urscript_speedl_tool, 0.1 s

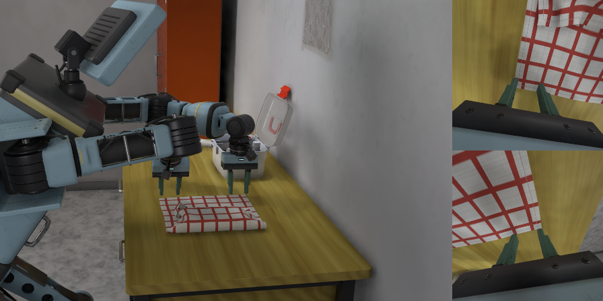R -157 622 1606, -6 94 35, -99 0 -17, 40. L 60 626 1643, 0 100 -6, -98 -1 -18, 40. Base. Camera 653, 1 29 96, 100 -3 0

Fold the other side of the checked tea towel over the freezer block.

speedl(in_tool([0.006, 0.000, 0.029, -0.02, 0.00, -0.04]), a=5) # right
rq_move(162) # right
speedl(in_tool([-0.006, 0.006, 0.031, 0.00, 0.00, 0.00]), a=5) # left
rq_move(162) # left
set_base([0.000, 0.000, 0.00])
